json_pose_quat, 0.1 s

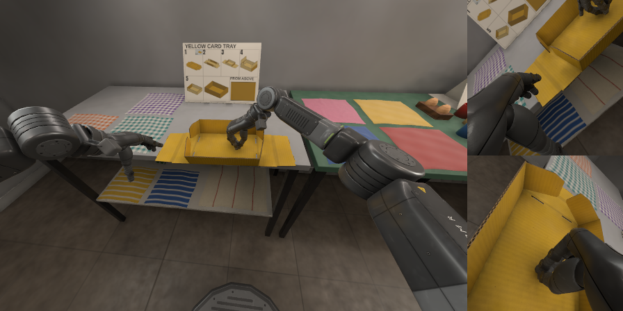R 615 52 857, 0 0 -100, 13 99 0, 0, tips 13 41 123, 21 47 124, 4 49 125, -12 51 122, -28 90 109. L 450 323 917, 5 -1 -100, -98 19 -5, 96, tips 15 13 123, 25 -123 115, 4 -106 125, -13 -106 122, -28 -104 102. Base. Head 6 36. Camera 159 10 1267, 70 9 -71, 10 -99 -2
{"right": {"position": [0.615, 0.052, 0.857], "rotation": [0.001, 0.065, 0.998, 0.000], "gripper": 0.000, "thumb": [0.013, 0.041, 0.123], "index": [0.021, 0.047, 0.124], "middle": [0.004, 0.049, 0.125], "ring": [-0.012, 0.051, 0.122], "little": [-0.028, 0.090, 0.109]}, "left": {"position": [0.450, 0.323, 0.917], "rotation": [0.014, -0.638, 0.770, -0.020], "gripper": 0.096, "thumb": [0.015, 0.013, 0.123], "index": [0.025, -0.123, 0.115], "middle": [0.004, -0.106, 0.125], "ring": [-0.013, -0.106, 0.122], "little": [-0.028, -0.104, 0.102]}, "base": [0.000, 0.000, 0.000], "head": [0.106, 0.627]}

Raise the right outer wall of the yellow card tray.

{"right": {"position": [0.615, 0.053, 0.845], "rotation": [-0.002, 0.064, 0.998, 0.000], "thumb": [0.016, 0.054, 0.119], "index": [0.021, 0.044, 0.122], "middle": [0.004, 0.047, 0.124]}, "left": {"position": [0.434, 0.343, 0.903], "rotation": [0.018, -0.607, 0.794, -0.027], "thumb": [0.016, 0.013, 0.123], "index": [0.025, -0.130, 0.111], "little": [-0.028, -0.104, 0.103]}}
